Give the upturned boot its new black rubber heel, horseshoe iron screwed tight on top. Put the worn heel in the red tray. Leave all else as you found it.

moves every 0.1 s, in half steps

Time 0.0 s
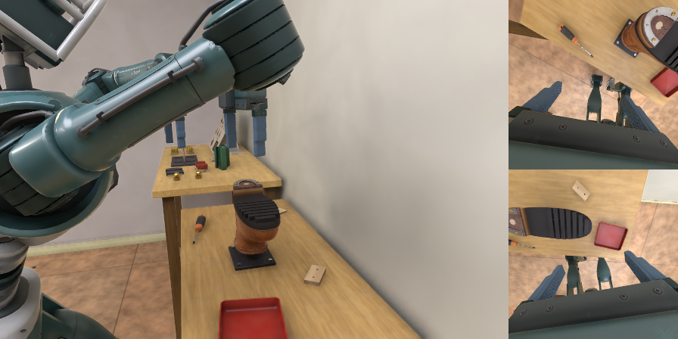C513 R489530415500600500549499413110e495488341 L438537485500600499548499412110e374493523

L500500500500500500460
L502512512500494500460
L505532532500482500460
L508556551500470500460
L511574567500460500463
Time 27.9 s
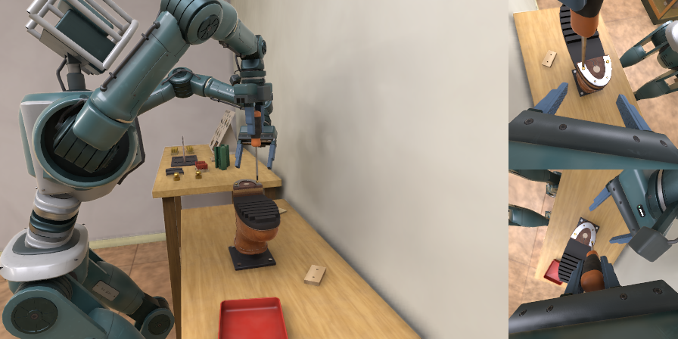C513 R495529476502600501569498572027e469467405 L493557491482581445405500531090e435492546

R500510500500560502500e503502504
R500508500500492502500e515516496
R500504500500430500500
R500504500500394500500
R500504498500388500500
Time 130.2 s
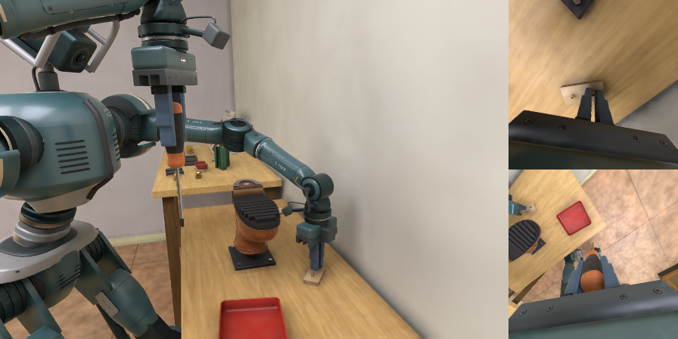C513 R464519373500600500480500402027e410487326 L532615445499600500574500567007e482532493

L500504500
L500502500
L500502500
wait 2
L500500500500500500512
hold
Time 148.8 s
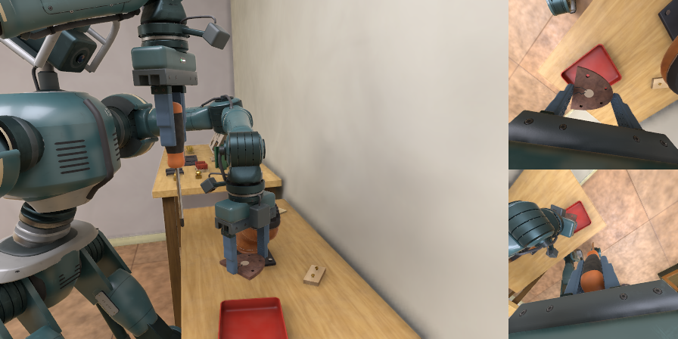C513 R464519374500600500480500402027e410487326 L489581392499600501571500570069e478517464

L502598490498526498500
L501580496498522500500
L502554500500514500500
L500532500500508498500
L500512500
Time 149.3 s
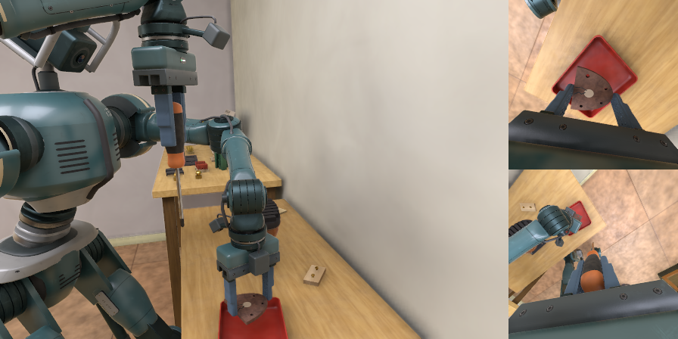C513 R464519373500600500480500402027e410487326 L489602390499600501584500555069e476528461

hold
L500500500
hold
L500504500
L502530500
L504556499
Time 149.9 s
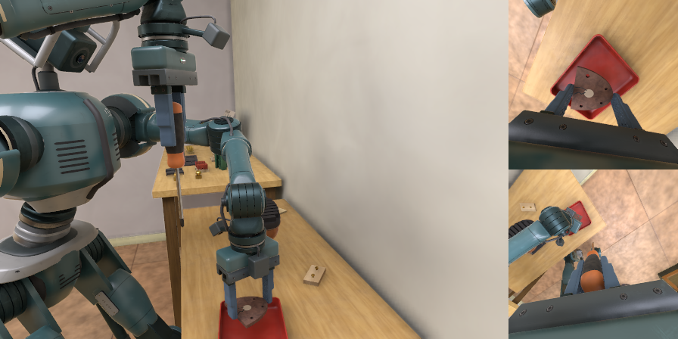C513 R464519373500600500480500402027e410487326 L489605390500600500584500555069e476529461

L502562500
L500552502
L500536502
L500524500
L500512500
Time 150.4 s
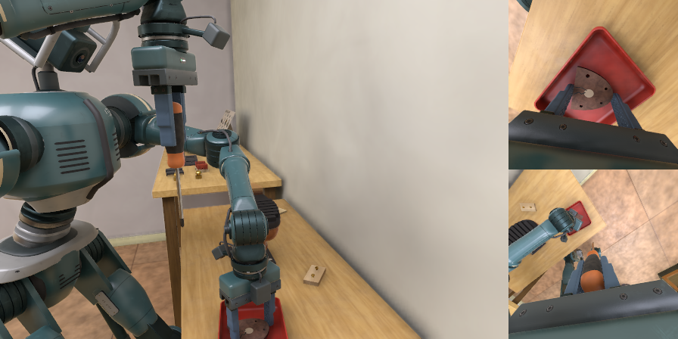C513 R464519373500600500480500402027e410487326 L490617390500600500584500555069e474536459

L500504500
hold
hold
L500504500500500500511
hold
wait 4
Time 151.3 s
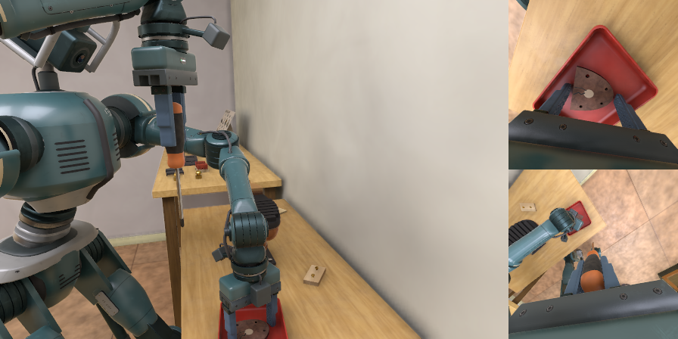C513 R464519373500600500480500402027e410487326 L490618390500600500584500555080e474537459

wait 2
L500496500
L500486500
L500466500
L500446500
L500422502500508500506
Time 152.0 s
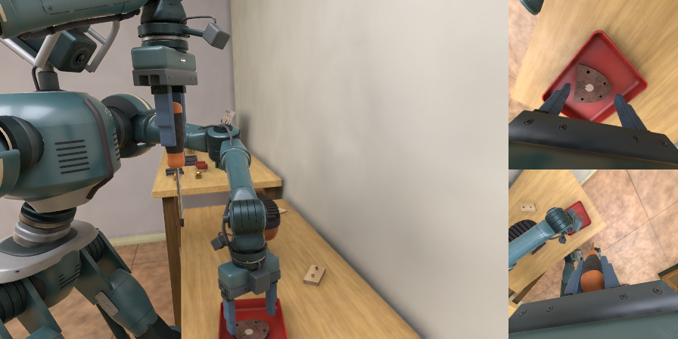C513 R464519373500600500480500402027e410487326 L489609390500600500584500554082e475533460

L501400508500520502500
L503386520500528502500
L503386532500530500500
L503392548500530500500
L506400562502532502500e514436563
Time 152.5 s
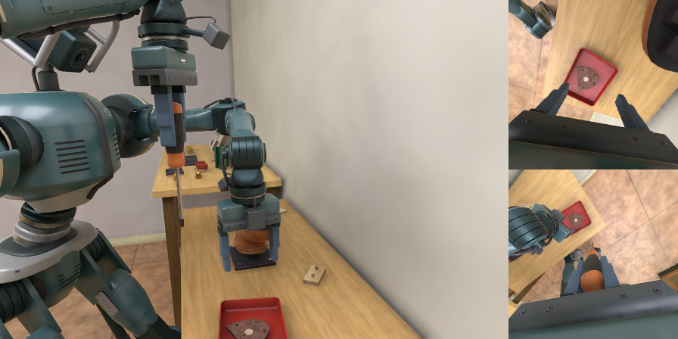C513 R464519373500600500480500402027e410487326 L490581399500600500595500531086e480517470

L508408574502532502500
L509416582500532500500
L510424592500530500500
L512434599500530502500
L511444606502530502500
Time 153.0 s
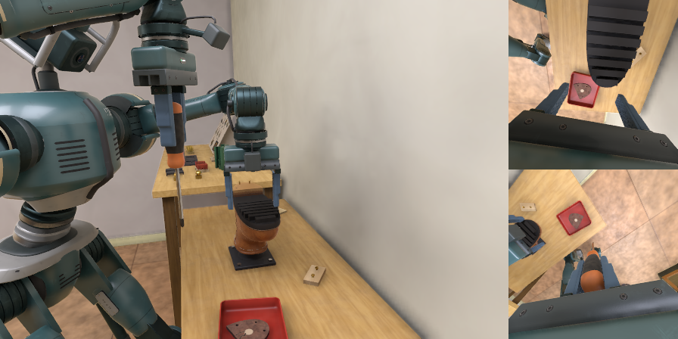C513 R464519373500600500480500402027e410486326 L493561422500600500600500503086e481505493

L511452610502532502500
L511458612500532500500
L514466613500530500500
L514472615502530502500
L512478618502530502500
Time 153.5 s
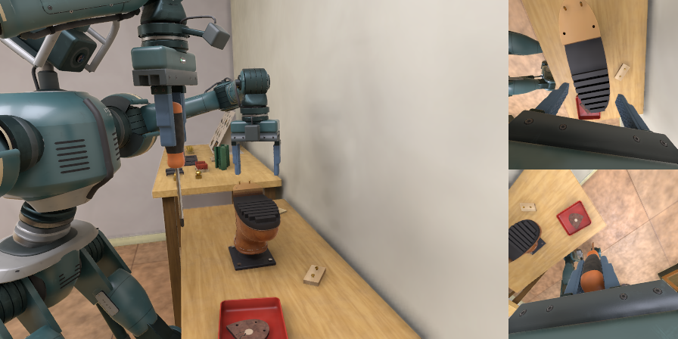C513 R464519373500600500480500402027e410486326 L495551451500600500597500475086e476504520

L512484618500530502500e456508594
L512490618500530500500
L513494619502532500500
L513500619502532500500
L512506618502532502500
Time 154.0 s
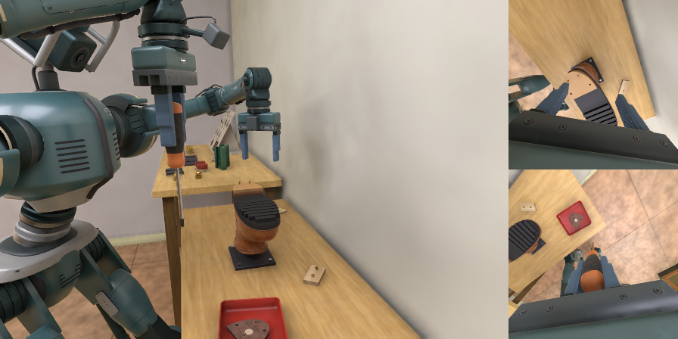C513 R464519373500600500480500402027e410486326 L498549482500600500586500449086e462509543

L512512618500530502500
L512518618500530500500
L512524618502532500500
L512530616502532500500
L511538612500532500500
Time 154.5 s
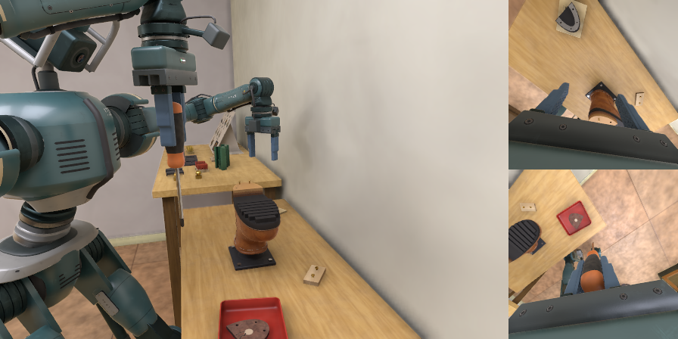C513 R464519373500600500480500402027e410486326 L501555512499600500569500427086e446516558

L511546610500532500500
L511552608502532500500
L512560601502532500500
L511568595502530500500
L510578588500532500500
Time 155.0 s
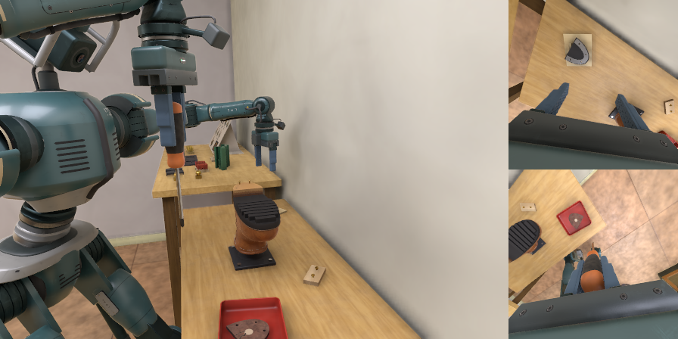C513 R464519373500600500480500402027e410486326 L504571539500600500546500411086e434521564

L508588578500532500500
L506598566500532500500
L506604554502532500500
L504600538502528500500
L503590522500524500500
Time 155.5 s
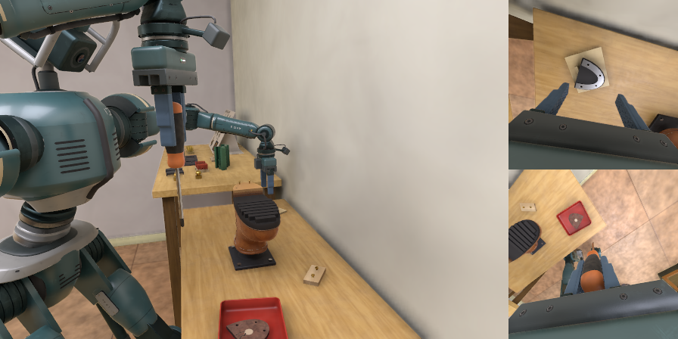C513 R464519373500600500480500402027e410486326 L505596554499600500520500402086e433523564

L502566510500518498500
L501542504500512498500
L500522502500506500500
hold
hold
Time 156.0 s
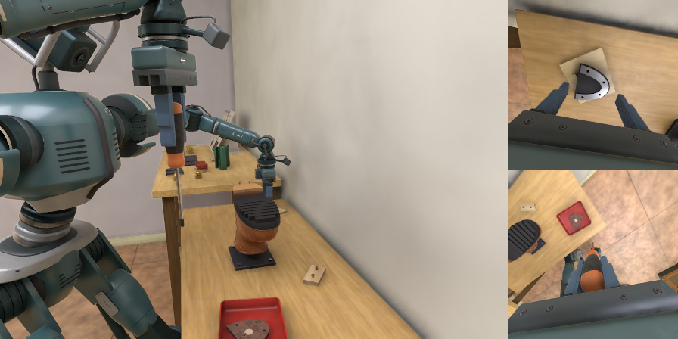C513 R464519373500600500480500402027e410486326 L505604555499600500513500401086e436524563

L500500498
hold
L500508500
L500524500500502500500
L498534498
L500536498
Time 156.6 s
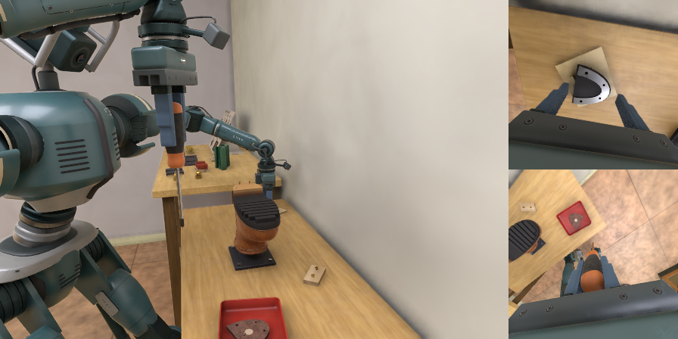C513 R464519373500600500480500402027e410486326 L505609554499600500512500401086e437524563

L500528500
L500520500
L500512500
hold
hold
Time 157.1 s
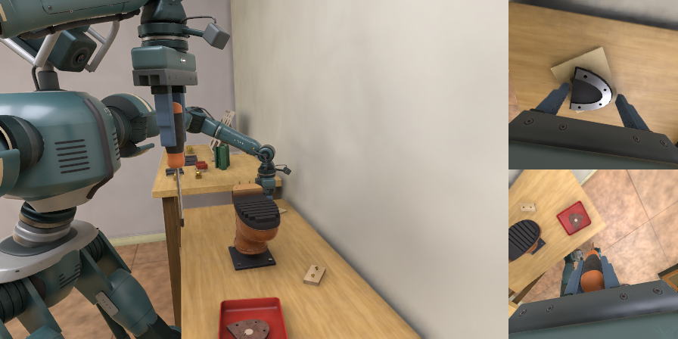C513 R464519373500600500480500402027e410486326 L505613554499600500512500401086e439525562

L500500502500500498497
hold
L500500500500500500497
hold
L500500500500500500497
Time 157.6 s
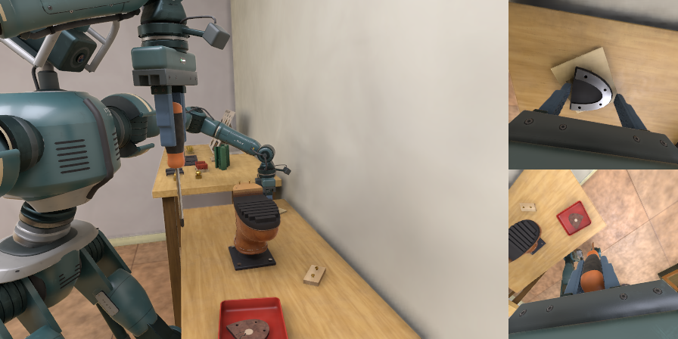C513 R464519373500600500480500402027e410486326 L505613554500600500512500401077e439525562

hold
L500500500500500500497
hold
L500500500500500500497
hold
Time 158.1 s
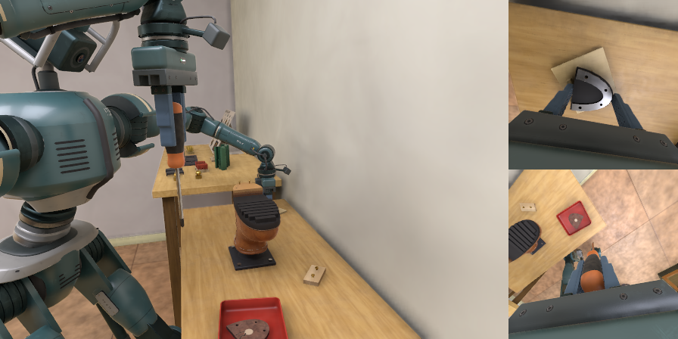C513 R464519373500600500480500402027e410486326 L505613554500600500512500401071e439525562

L500500500500500500497
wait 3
L500496500
L500490500
L500478500
L498470500
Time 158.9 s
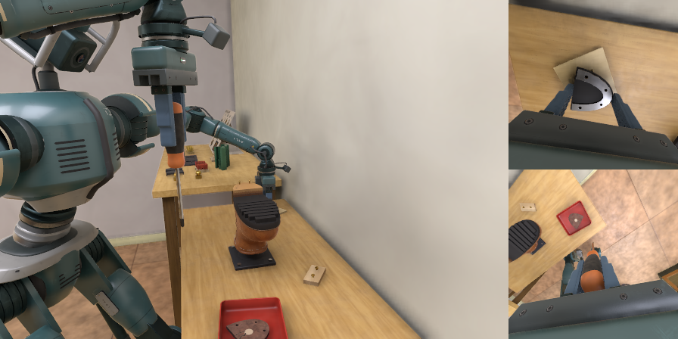C513 R464519373500600500480500402027e410486326 L505610554500600500512500401070e438525562

L500458500
L500450500500494500500
L500436498500472500500
L497424494500448500500
L496418488500434500500
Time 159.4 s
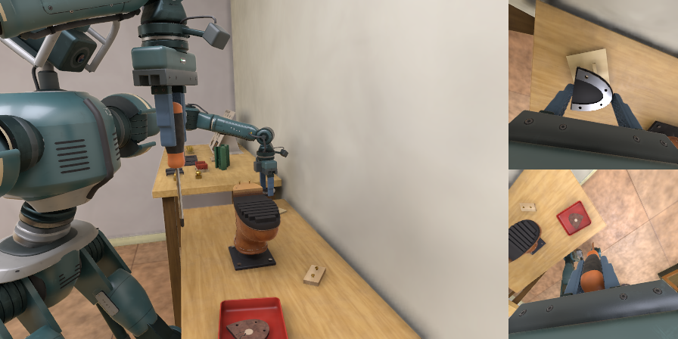C513 R464519373500600500480500402027e410486326 L505594554500600500536500407070e433523564

L495420483500430500500
L492424473500430500500
L488426465500430500500
L487432455500430500500
L486438450500430500500
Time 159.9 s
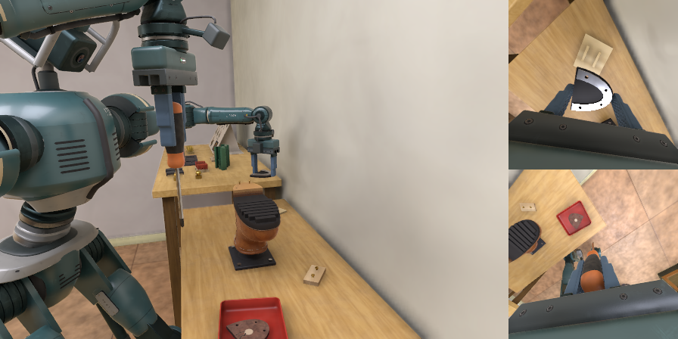C513 R464519373500600500480500402027e410486326 L502575545500600500584500446070e430522565

L483446442500430500500
L480452436500430500500
L479458432498430500500
L481462428498430500500
L478468426500430500500
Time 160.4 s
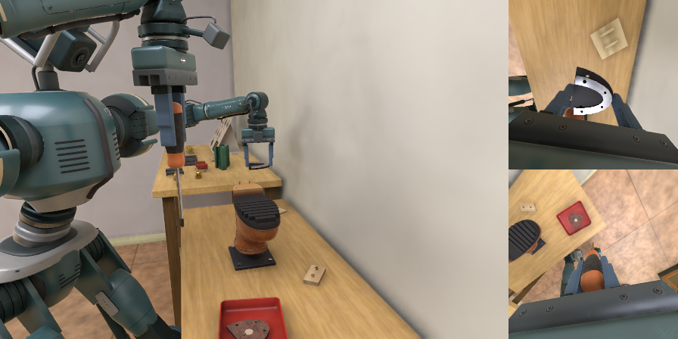C513 R464519374500600500480500402027e410486326 L497564528500600500600500506070e433521565

L478472424500430500500
L478476424500430500500
L478478424498430500500
Re500500500 L478480423498430500500e534488483
L478482423500430500500
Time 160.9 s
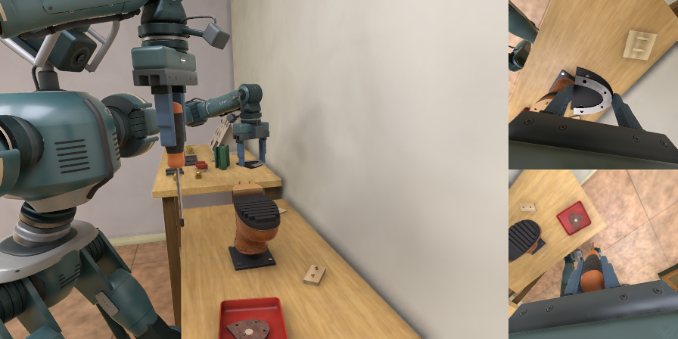C513 R464519373500600500480500402027e410486326 L492558510499600500581500558070e440520561

L477484421500430500500
L475488421500430500500
L476488423500430500500
L476490423500430500500
L478496423498428500500
